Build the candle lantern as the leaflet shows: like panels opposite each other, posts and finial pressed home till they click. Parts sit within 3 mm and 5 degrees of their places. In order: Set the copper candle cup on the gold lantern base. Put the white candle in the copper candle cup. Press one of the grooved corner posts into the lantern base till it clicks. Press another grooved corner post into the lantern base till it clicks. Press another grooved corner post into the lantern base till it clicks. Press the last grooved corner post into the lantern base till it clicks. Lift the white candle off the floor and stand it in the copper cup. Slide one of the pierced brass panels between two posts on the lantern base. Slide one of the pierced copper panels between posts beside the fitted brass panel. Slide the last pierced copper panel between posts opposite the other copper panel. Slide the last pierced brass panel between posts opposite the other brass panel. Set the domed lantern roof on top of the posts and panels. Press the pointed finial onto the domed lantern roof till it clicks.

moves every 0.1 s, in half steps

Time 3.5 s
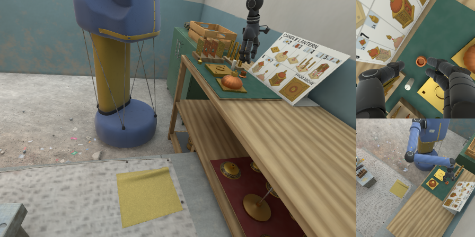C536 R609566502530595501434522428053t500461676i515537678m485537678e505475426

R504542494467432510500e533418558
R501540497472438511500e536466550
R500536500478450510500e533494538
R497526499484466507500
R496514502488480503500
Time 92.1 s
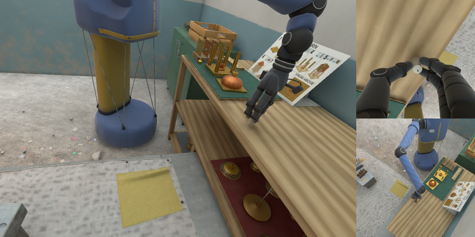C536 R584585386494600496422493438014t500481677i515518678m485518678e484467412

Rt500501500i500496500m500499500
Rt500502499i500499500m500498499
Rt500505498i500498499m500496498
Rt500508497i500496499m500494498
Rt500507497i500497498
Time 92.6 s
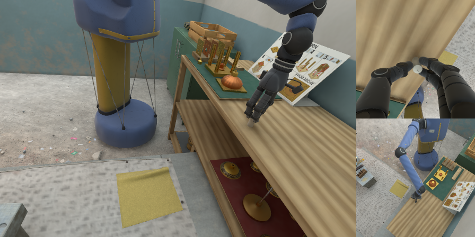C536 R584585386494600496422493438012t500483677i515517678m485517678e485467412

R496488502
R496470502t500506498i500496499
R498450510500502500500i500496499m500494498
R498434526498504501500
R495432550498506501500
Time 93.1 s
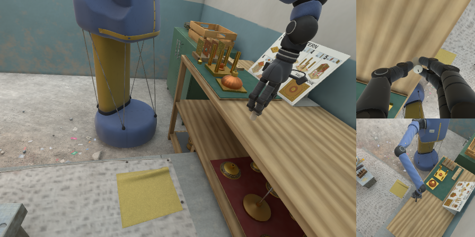C536 R584576388494600496421493439011t500483677i515516678m485517678e483462413

R493446581501510502500t500507498e507466517
R490460598501510502500t500507497i500495498m500493497e513456525
R492466606499510503500t500508497e516460526
R489468605499510503500e517472523
R489470605501510502500m500493498e520462530
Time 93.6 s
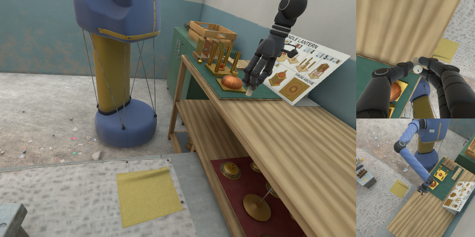C536 R582564413493600495416492446010t500484677i515516678m485516678e480450416

R489472605502510504500e522462534
R492468606501510502500e524474528
R490468607501510502500e526472532
R489470605501510502500e528462540
R491470604501510502500e529470539
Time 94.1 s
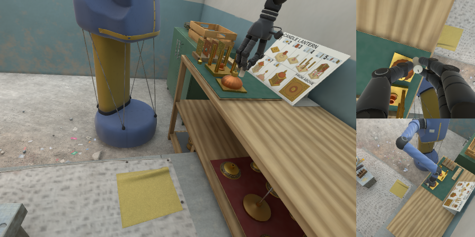C536 R580557441492600495411491454010t500484677i515516678m485516678e482437423

R489470605502510504500e528482533
R491468604504510503500e530472541
R492470606501512502500e531460551
R490470607501512502500e531470547
R489468605501510502500e531484538
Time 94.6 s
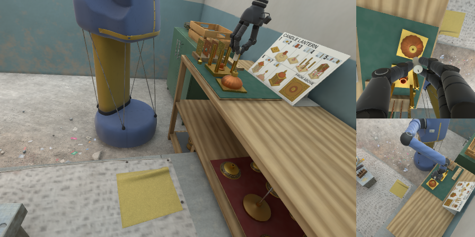C536 R578549469490599496407489464010t500484677i515516678m485516678e487427434

R490468602501510502500e533490537
R490470602501510502500e530474550
R490474602501510502500e529466559
R491482595501510502500e531480551
R492502576503508501500e535504532
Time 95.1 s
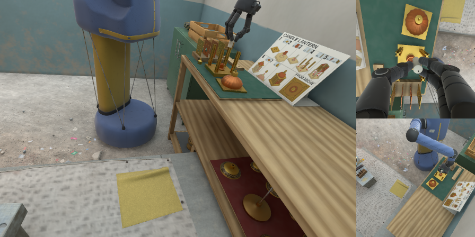C536 R576542494489599496405488472010t500484677i515516678m485516678e493419446

R494526548503506501500
R496536522
R497530506
R496516502
hold
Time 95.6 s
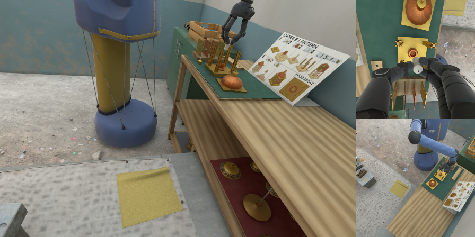C536 R575549503488599497404488475010t500484677i515516678m485516678e498423447

hold
hold
hold
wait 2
R496500497
hold
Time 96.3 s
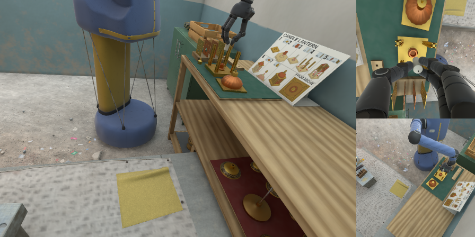C536 R575549503488599497404488475010t500484677i515516678m485516678e497423447

R496498497
hold
hold
R497518499501500497500
R496538502501500493500
R496552500501500493500
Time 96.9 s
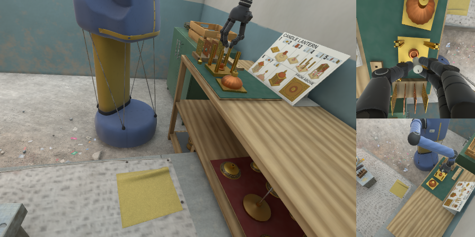C536 R575554504491600498404491475010t500484677i515516678m485516678e498426445

R497554499502500495500
R497552499
R496548500e521532496
R496540500
R497532499
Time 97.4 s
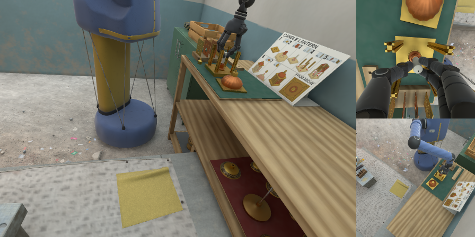C536 R575567503492600498403492475010t500484677i515516678m485516678e501434443

R497530499
R497528499
R497522499
R497516499
R497508499
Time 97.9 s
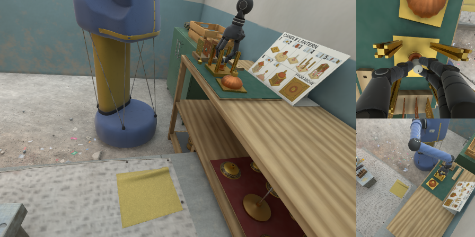C536 R575574503492600498403492475010t500484677i515516678m485516678e504438442

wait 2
Rt500506498i500496499m500495498
Rt500502499i500499499m500498499
Rt500499500i500501500m500501500
Rt500498500i500502500m500502500
Rt500497500i500503500m500503500
Rt500496500i500505500m500505500
Rt500492500i500509500m500508500
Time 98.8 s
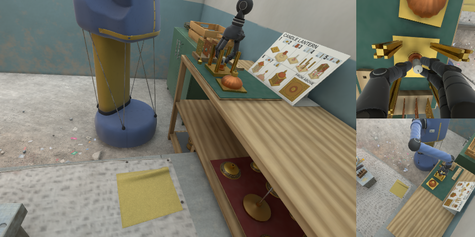C536 R575574503492600498403492475019t500480677i515521678m485521678e504439442

Ri500505500m500505500
hold
hold
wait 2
R497478499
R497454499
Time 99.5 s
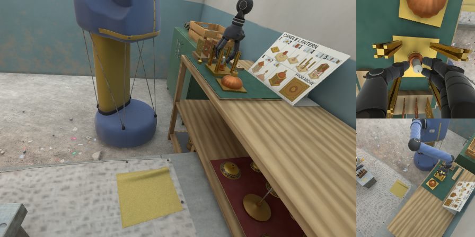C536 R575572503492600498403492475029t500474677i515525678m485525678e503438442

R497434499e485466510
R496422502e482458514
R496414502e482456516
R493418508497500499500
R476448535492500497500
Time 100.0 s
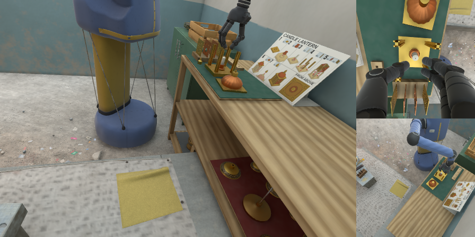C536 R574552504493600498403493475029t500474677i515525678m485525678e496425444

R457478568487500498500
R447498584485500497500
R444508588487500496500e537484562
R443512586487500496500
R443510586487500496500
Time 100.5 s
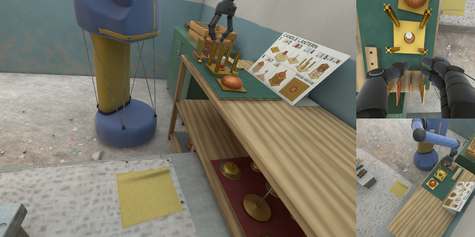C536 R562551525498599485403494476029t500474677i515525678m485525678e502418459

R445510585487500498500
R444510583487500498500e545490585
R449510579489502497500e534478595
R454508572489500497500e519462605
R462510556492500497500e515472589
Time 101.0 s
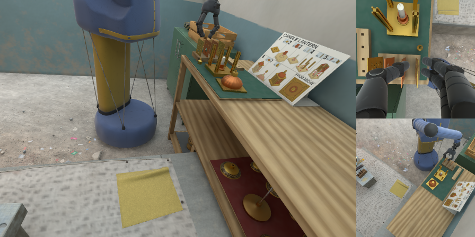C536 R548554546501596473403495477029t500474677i515525678m485525678e511411484

R473514539495500498500e519496558
R485516519
R492516506500500500500
hold
hold
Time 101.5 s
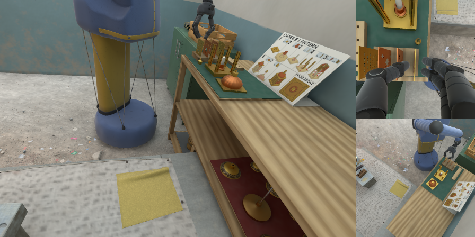C536 R545557552502595470403495477029t500474677i515525678m485525678e514411493

R496498500500500500500
hold
R497500499t500505500i500497501m500495500
R499510498i500496501
R499520498t500505500i500496500m500495500
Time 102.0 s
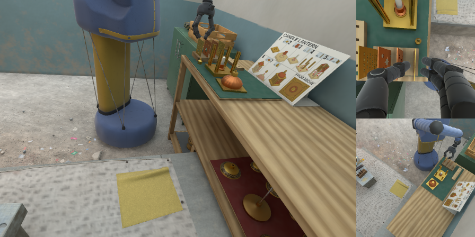C536 R545558552502595470403495477023t500477677i515523678m485522678e515412493

R497528499t500505500i500494500m500494500
R497532499t500505500i500494500m500495500
R497526499t500505500i500495500m500494500
R497516499500500500500t500505500i500494500m500494500
R496508500t500505500i500494500m500494500
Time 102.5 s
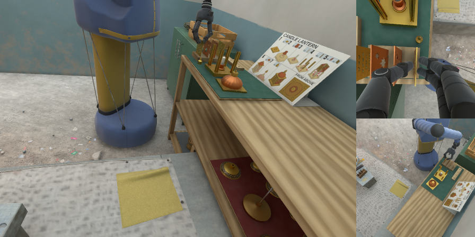C536 R545565552502595470403495477008t500484677i515516678m485514678e519417494

Rt500505500i500494500m500494500
R497498499t500505500i500494500m500494500
Rt500501499i500499499m500499499
Rt500506497i500495497m500495497
Rt500513493i500491495m500490495
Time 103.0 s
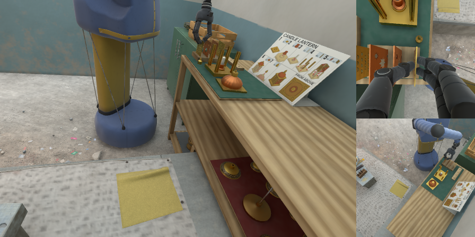C536 R545566552502595470403495477000t500488677i515510678m485510678e519417494

Rt500517492i500487495m500487494
Ri500488495
hold
hold
R497482499m500487494
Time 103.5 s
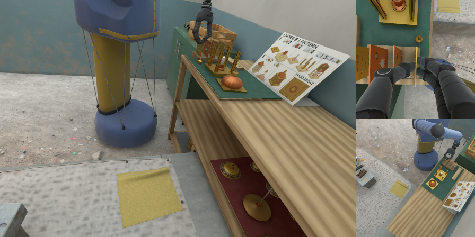C536 R545566552502595470403495477000t500489676i515509677m485509678e519417494

R497466499e484478499
R497456499
R497450499
R497434495
R497420486
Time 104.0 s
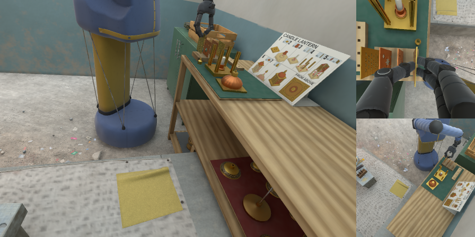C536 R545554551502595470403495477000t500489676i515509677m485509678e512409492

R495422460
R495430430e437464445
R496444410e437472436
R498454402e442482433
R508458403498502501500e446482445
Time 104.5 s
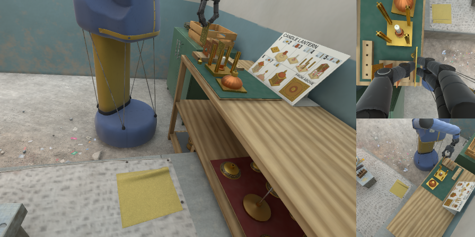C536 R545537533502595470403495477000t500489676i515509677m485509677e494399476

R519458407e438466476
R533456413e445466490
R544456416e465484485
R550462422e484498482
R549470429500500500500e496504488
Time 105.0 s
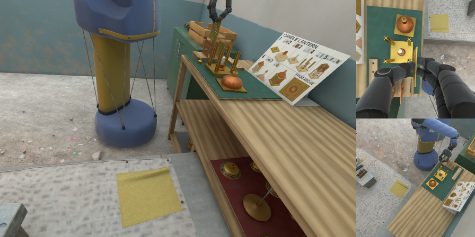C536 R553527511501595470403494478000t500489676i515509677m485509678e480392469

R539488446
R526508464497500499500
R513518482497500499500
R503516494
R497508499
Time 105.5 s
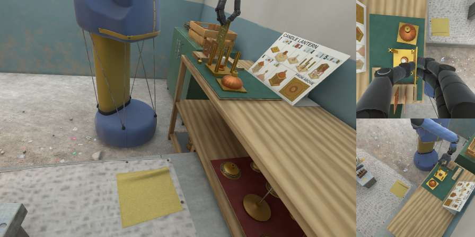C536 R562528501500595470403493478000t500489676i515509677m485509677e482395466

R496502500
hold
hold
R498504501
R496510502498498501500
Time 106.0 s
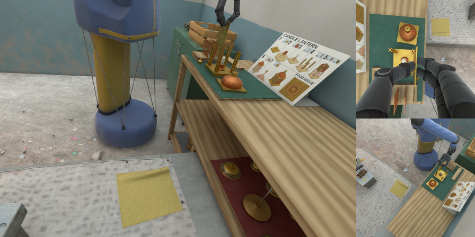C536 R562529501500595469403493478000t500489676i515509677m485509677e482395466

R496512502
R496508502499498498500
R497508499
R497514499500498500500
R497530499
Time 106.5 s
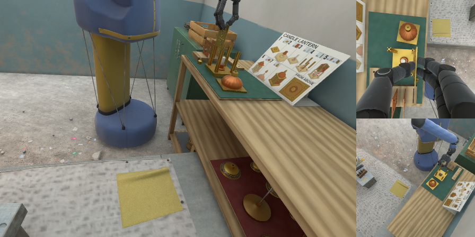C536 R562533501501595469403493476000t500489676i515509677m485509677e485397466

R497546499e535528498
R496562500e543536496
R497570499e546542494
R497574499e548548493
R497570499e545548492
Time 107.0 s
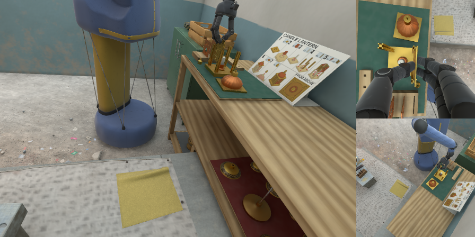C536 R562552501500595469403492476000t500489676i515509677m485509677e494405465

R496560500e539542493
R496548500e534534496
R496532500
R496518500
R497508499
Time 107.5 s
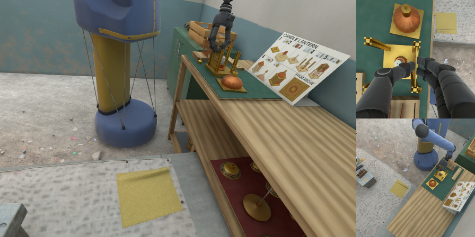C536 R561562501500595469403493476000t500489676i515509677m485509677e501412464

hold
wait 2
Rt500508497i500494498m500494498
R497494499t500499500i500499500m500499500
R497476499t500498500i500502500m500501500
R496454502t500498500i500503500m500503500
